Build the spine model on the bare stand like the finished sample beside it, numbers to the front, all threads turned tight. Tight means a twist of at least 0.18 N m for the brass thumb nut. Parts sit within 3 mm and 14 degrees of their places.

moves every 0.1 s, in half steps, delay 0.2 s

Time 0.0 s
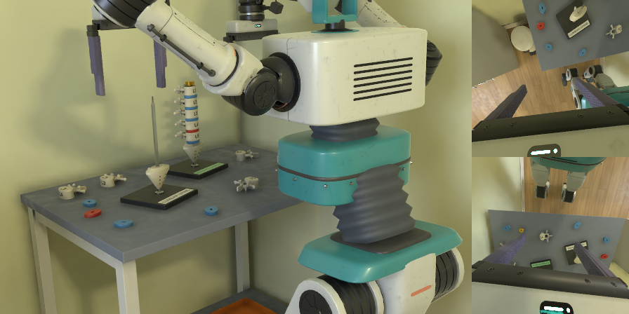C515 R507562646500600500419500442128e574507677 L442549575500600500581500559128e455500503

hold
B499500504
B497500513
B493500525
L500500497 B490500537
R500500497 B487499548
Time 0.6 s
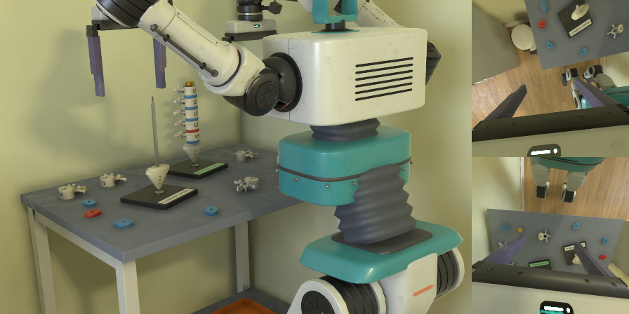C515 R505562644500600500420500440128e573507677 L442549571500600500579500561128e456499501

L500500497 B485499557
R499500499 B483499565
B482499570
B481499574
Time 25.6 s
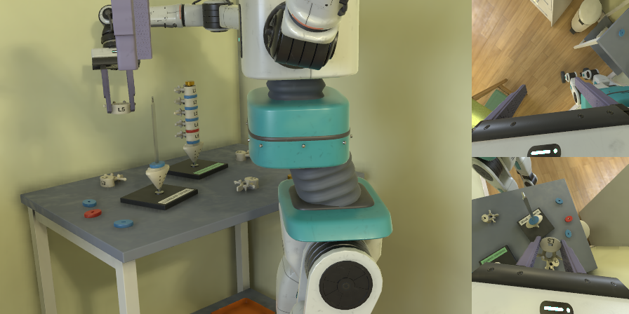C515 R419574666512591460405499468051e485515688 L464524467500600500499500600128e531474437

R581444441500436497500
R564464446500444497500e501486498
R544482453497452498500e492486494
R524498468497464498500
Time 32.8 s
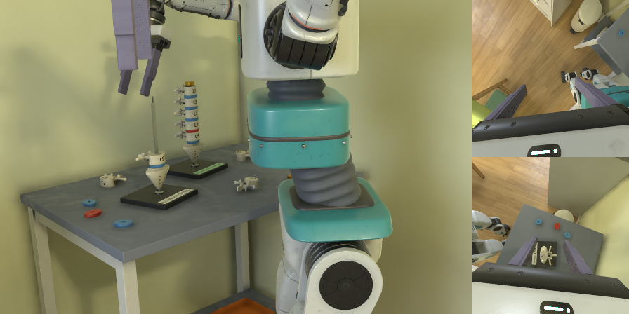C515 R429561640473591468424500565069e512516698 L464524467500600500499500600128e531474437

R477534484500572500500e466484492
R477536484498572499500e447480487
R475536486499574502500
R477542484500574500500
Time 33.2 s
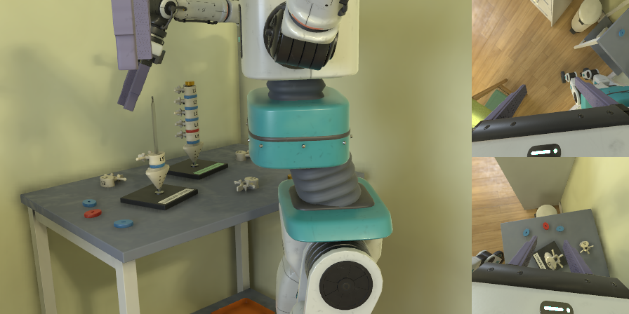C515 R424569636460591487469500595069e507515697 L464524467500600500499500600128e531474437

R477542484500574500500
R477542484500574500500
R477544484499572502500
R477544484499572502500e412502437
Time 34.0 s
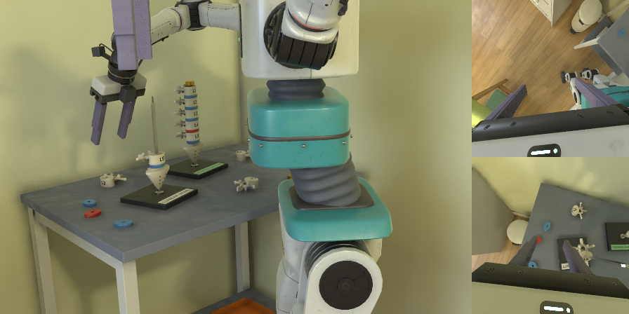C515 R414588629471591531572499569069e469512676 L464524467500600500499500600128e531474437

R478552486499570502500
R480554487499570502500
R481554485499572502500
R481556488500572500500
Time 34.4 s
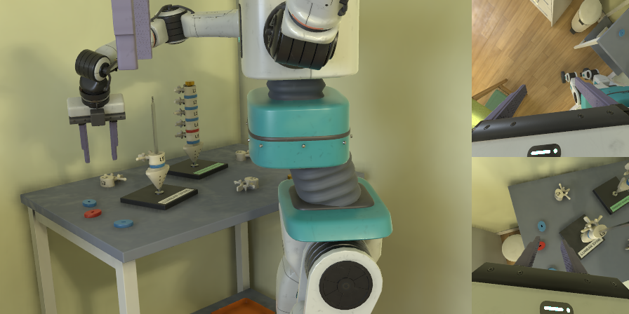C515 R409600626492591542598499520055e456519660 L464524467500600500499500600128e531474437

R483558489502570501500
R485558493500566503500
R488556496500560503500
R492544497499546502500
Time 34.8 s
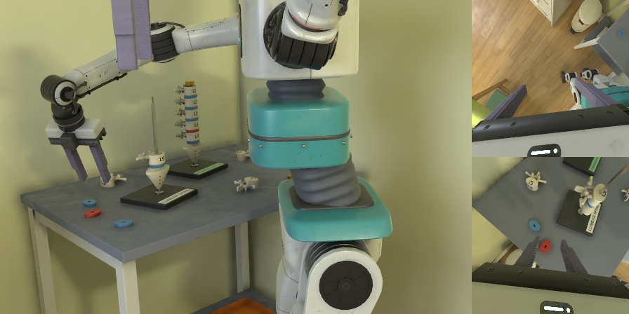C515 R405613623515590540594499466055e450529645 L464524467500600500499500600128e531474437

R496530499499530502500
R497514500500516503500
hold
R497500500
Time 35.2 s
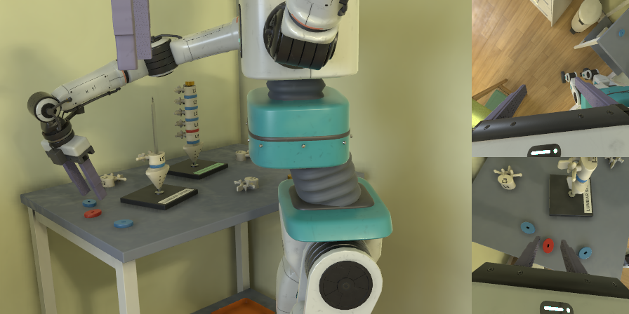C515 R404621622527590533578499438055e449537635 L464524467500600500499500600128e531474437

hold
R499502502
R498514503
R496530505
R498540503
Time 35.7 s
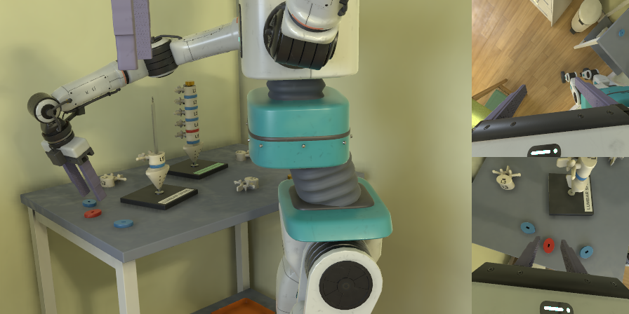C515 R404621622526591533578500438055e449537634 L464524467500600500499500600128e531474437

R499542502
R498534499
R500522500
R500510500
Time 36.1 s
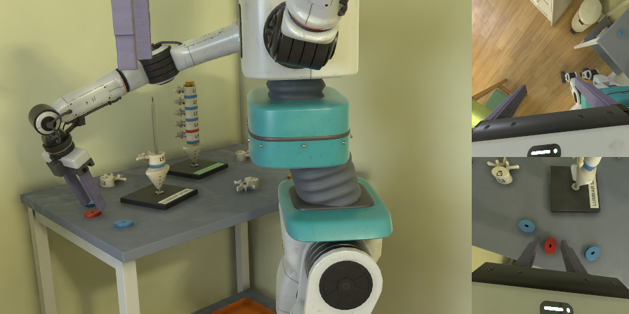C515 R403629623526591533578500438055e449542630 L464524467500600500499500600128e531474437

hold
hold
R500500500500500500460
R500500500500500500460
R500500500500500500460
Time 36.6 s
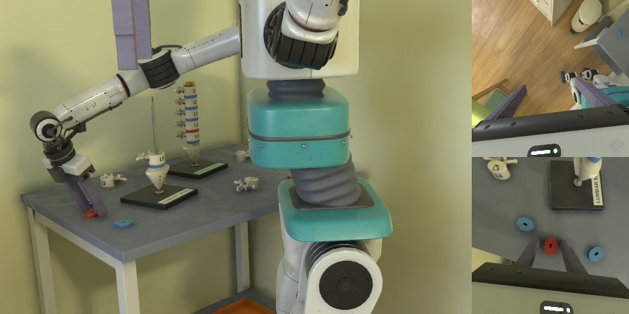C515 R403632623526591533578500438055e450543628 L464524467500600500499500600128e531474437

hold
R500500500500500500460
R500500500500500500490
R500496500500500500490
R500474500500500500490
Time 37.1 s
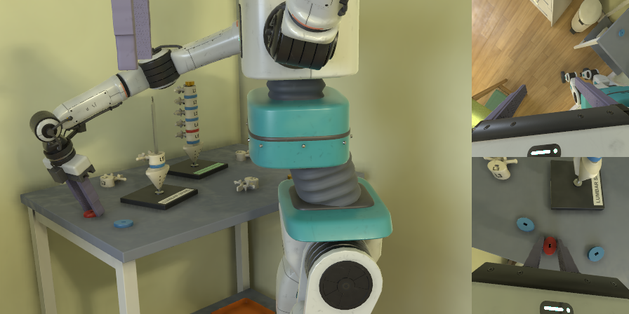C515 R403632623526591533578500438034e450543628 L464524467500600500499500600128e531474437

R499446502500496500500
R503424502498476499500
R511414506498456499500
R516412512500444500500
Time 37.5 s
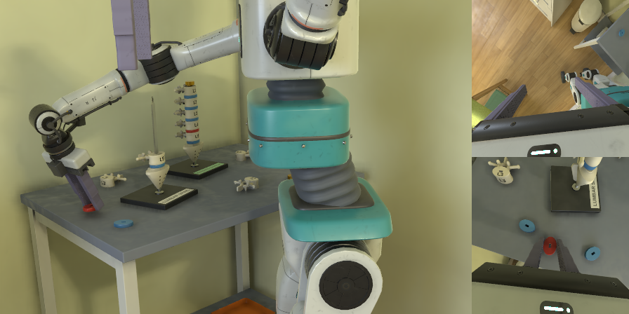C515 R403626623525591534579501439034e449540632 L464524467500600500499500600128e531474437

R522410514501434498500e513432571
R526412515501428498500
R529416518500428497500
R533422520501428496500
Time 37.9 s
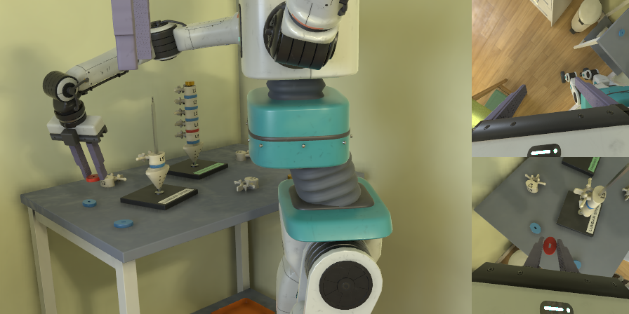C515 R406607625509591541597501476034e451526649 L464524467500600500499500600128e531474437

R533426520501428498500
R533428520501428498500
R534432521501428498500
R533436523501428498500
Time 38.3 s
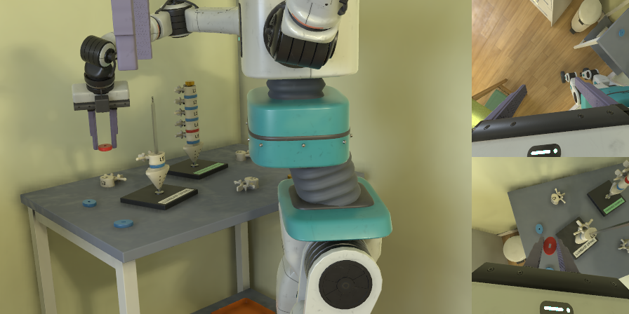C515 R413589630486591540595501532034e460514666 L464524467500600500499500600128e531474437

R534440521501428498500
R534442521501428498500
R534446521498428499500
R533450523498428499500
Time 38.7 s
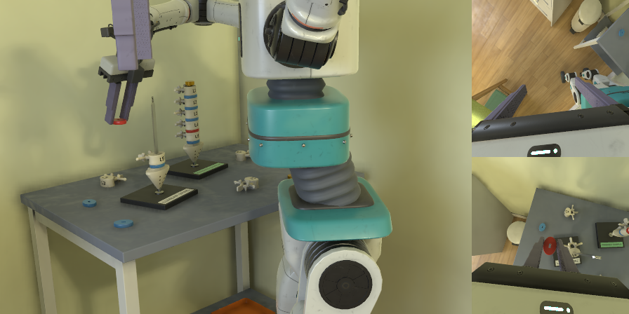C515 R420574634467590527563500577034e478509683 L464524467500600500499500600128e531474437

R531454522501428498500
R531460522503426500500
R531464522500426500500
R531468522500428500500
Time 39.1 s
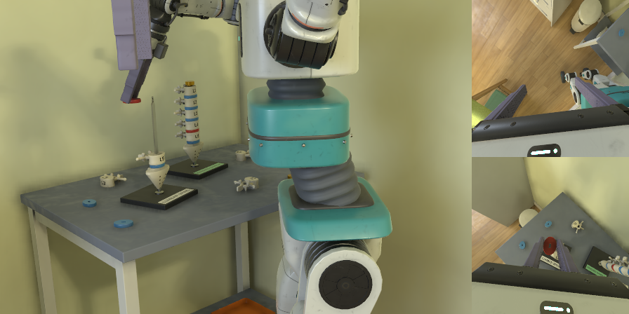C515 R428563639458591505513501599034e501512695 L464524467500600500499500600128e531474437

R528476519501426498500
R527486518501428498500
R525496517500430500500
R520508513502436501500
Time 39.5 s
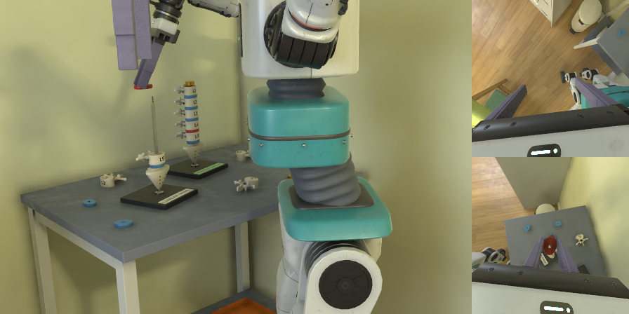C515 R435556644462591482458500591034e519517698 L464524467500600500499500600128e531474437

R513520510502448501500
R508524506502460501500
R505524504500472500500
R503518500501484498500
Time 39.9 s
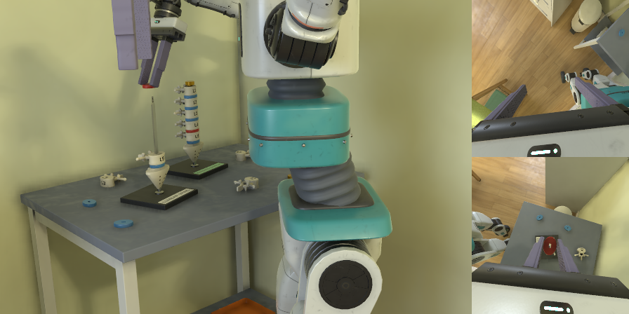C515 R439557647474590466421500562034e522518698 L464524467500600500499500600128e531474437

R500508500
R500502500502498501500
hold
hold
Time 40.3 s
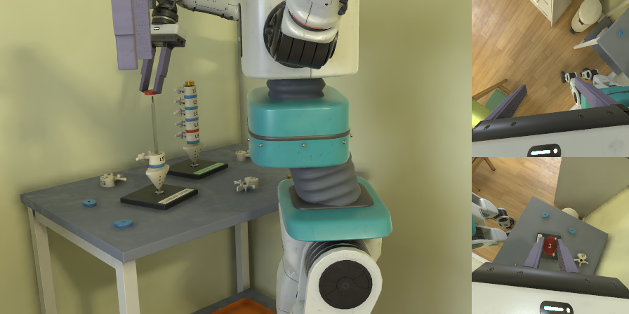C515 R440561647479591463413500550034e522518698 L464524467500600500499500600128e531474437

hold
R500504497
R500508497498500499500
R498510499
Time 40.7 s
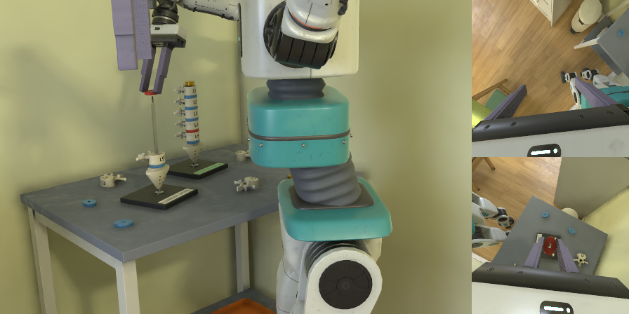C515 R440561647479591463413500550034e522518698 L464524467500600500499500600128e531474437

R498510499
R500510500
R500510500
R500510500
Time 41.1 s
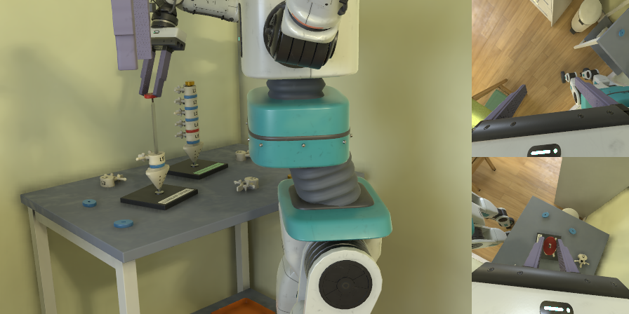C515 R440563647479591463413501549034e522518698 L464524467500600500499500600128e531474437

R500512500
R500512500
R500510500
R500510500
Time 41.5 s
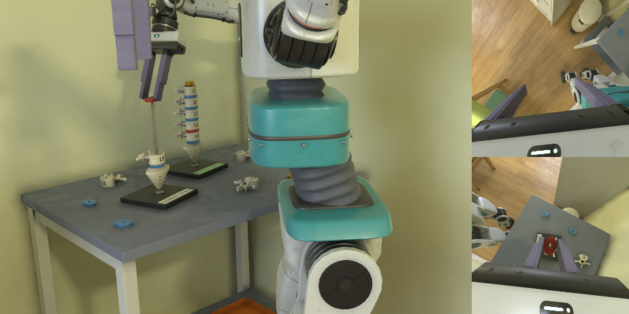C515 R440565647479590463413501550034e522519698 L464524467500600500499500600128e531474437

R500510500
R502510501
R500508500
R500504500
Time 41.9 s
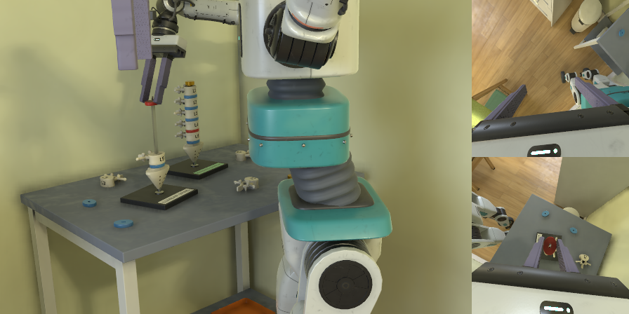C515 R440568647479590463413501550034e523519698 L464524467500600500499500600128e531474437

hold
hold
R500516500
R500534500
R500552500
